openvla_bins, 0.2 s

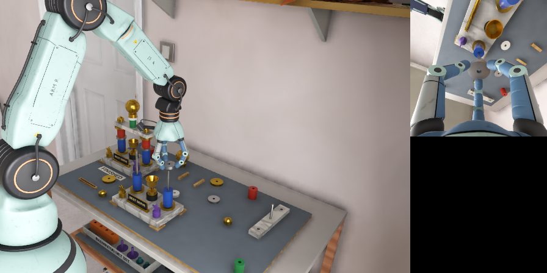R -118 83 1133, -6 91 41, 61 -29 74, 38, tips 0 -26 146, 23 13 147, -24 14 146. Base. Camera 754, 6 -91 -41

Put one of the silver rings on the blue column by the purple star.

128 130 129 128 128 128 41 128 128 128 128 128 128 128 128 128 128 128 128
